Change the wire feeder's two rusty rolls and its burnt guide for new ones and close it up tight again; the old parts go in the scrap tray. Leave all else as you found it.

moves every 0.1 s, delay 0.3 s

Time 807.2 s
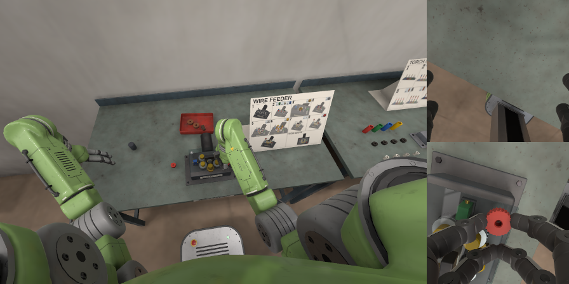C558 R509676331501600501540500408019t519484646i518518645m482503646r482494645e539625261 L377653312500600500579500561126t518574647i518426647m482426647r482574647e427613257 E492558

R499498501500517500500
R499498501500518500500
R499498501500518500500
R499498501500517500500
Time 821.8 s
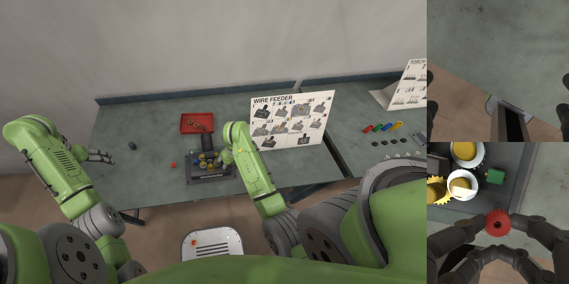C558 R514676328499600500593500537019t519483645i518518645m482504645r482495645e542618256 L377653312500600500579500561126t518574647i518426647m482426647r482574647e427612257 E492558

R500499497500510500500
R500500497500509500500
R500500497500509500500
R500500497500510500500
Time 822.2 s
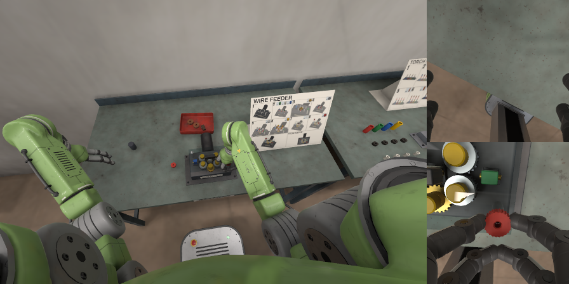C558 R513676328500600500597500523019t519483645i518518645m482504645r482495645e542619256 L377653312500600500579500561126t518574647i518426647m482426647r482574647e427612257 E492558

R500500497500510500500
R500499497500509500500
R499499497500509500500
R499499498500510501500
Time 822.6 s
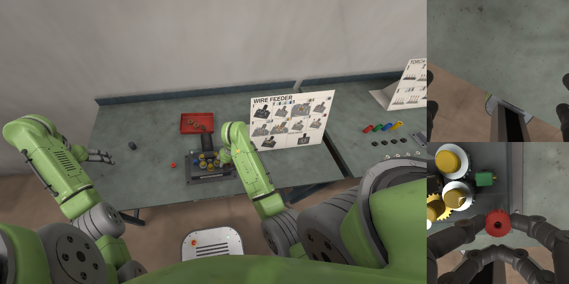C558 R513677328500600501600500509019t519483645i518518645m482504645r482495645e542620256 L377653312500600500579500561126t518574647i518426647m482426647r482574647e427612257 E492558

R499499498500510501500
R499499497500510500500
R499499498500510500500
R499499498500510500500
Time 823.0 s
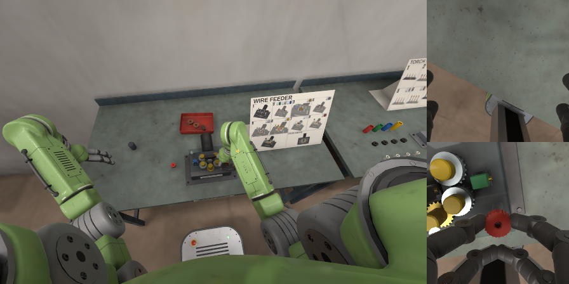C558 R512676328499600501600501496019t519483645i518518645m482504645r482495645e541621256 L377653312500600500579500561126t518574647i518426647m482426647r482574647e427612257 E492558

R499498498500509500500
R499498497500509500500
R499498497500510500500
R498498497500510500500
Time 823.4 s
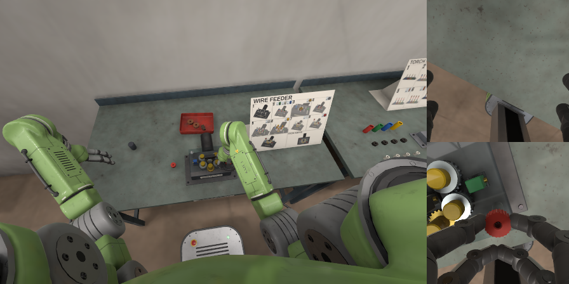C558 R512676328500600501598500482019t519483645i518518645m482504645r482495645e541621257 L377653312500600500579500561126t518574647i518426647m482426647r482574647e427612257 E492558

R498498497500510500500
R498498497500510500500
R498498497501509500500
R499498498501509500500
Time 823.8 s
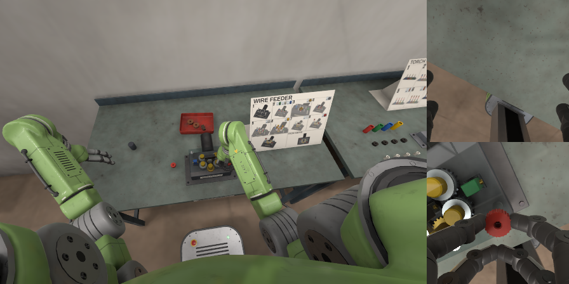C558 R511676328500600501595500468019t519483645i518518645m482504645r482495645e541622257 L377653312500600500579500561126t518574647i518426647m482426647r482574647e427612257 E492558

R499498498500510501500
R499498498500510501500
R499498499500510500500
R499498498500508500500
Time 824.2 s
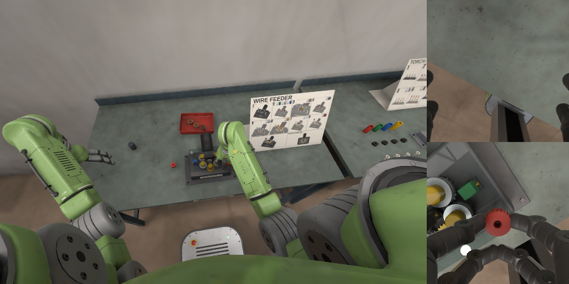C558 R510676328500600501590500456019t519483645i518518645m482504645r482495645e541623257 L377653312500600500579500561126t518574647i518426647m482426647r482574647e427612257 E492558

R499498498500505500500
R500498498500503500500
R500498498500503500500
R499498498501504500500
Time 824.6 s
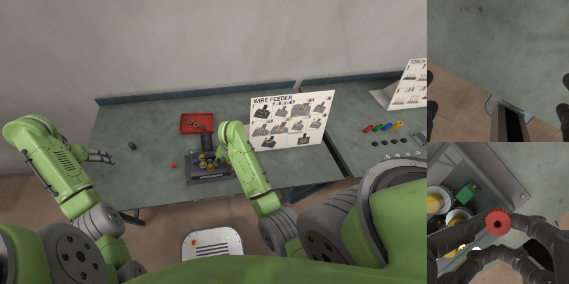C558 R510676329500600501584500446019t518483645i518518645m482504645r482495645e540623258 L377653312500600500579500561126t518574647i518426647m482426647r482574647e427612257 E492558

R499498498501504500500
R499497498500504500500t500533481i501453467
R499497498500504500500
R499498498500504500500
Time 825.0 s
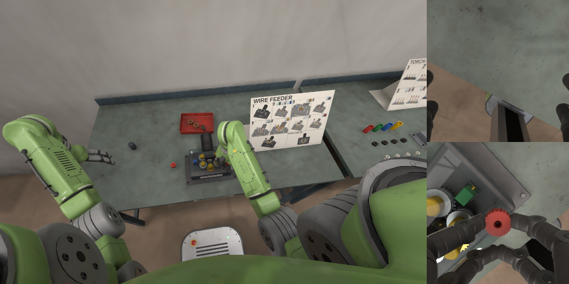C558 R510676329500600501581500442019t518483645i518518645m482504645r482495645e540624258 L377653312500600500579500561126t518574647i518426647m482426647r482574647e427612257 E492558

R500497498500503500500
R500497498500503500500
R499498498501504500500
R499498498501507500500
